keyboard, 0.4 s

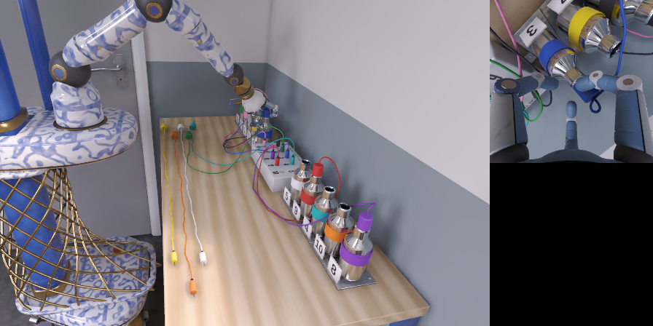R 107 417 1176, 53 74 42, 56 -68 47, 38, tips 0 -30 133, 21 3 127, -26 15 133. Base. Camera 559, 3 47 88, 100 -6 0

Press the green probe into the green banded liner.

> a22 r15 s17 z12 index -3 -3 -1 B 0 0 0.1
